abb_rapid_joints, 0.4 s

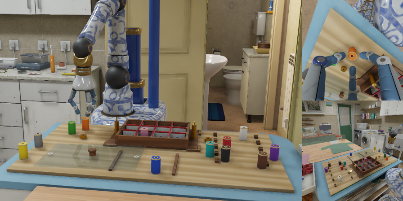R joints 13 -4 0 134 0 51 -109, 336 -64 90, 0 0 -100, -10 99 0, 42, tips 0 -29 146, 25 15 147, -25 14 146. Torso joints 478. Base. Camera 1690 409 501, -96 -15 -25, -15 99 1
MoveAbsJ [13.2,-4.5,0.0,133.5,0.2,51.2,-109.2], vmax, fine, tool0;
g_MoveTo 41.5;
Set_thumb [0.0,-28.6,146.3];
Set_index [25.1,14.8,146.8];
Set_middle [-24.7,14.2,146.5];
Set_torso [478.0];
Set_base [0.0,0.0,0.0];

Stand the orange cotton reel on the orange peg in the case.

MoveAbsJ [13.1,-1.8,0.0,135.4,0.2,46.6,-109.1], vmax, fine, tool0;
g_MoveTo 41.1;
Set_thumb [0.0,-27.7,146.3];
Set_index [23.8,13.9,146.9];
Set_middle [-24.4,13.8,146.4];
Set_base [-0.1,0.0,0.0];
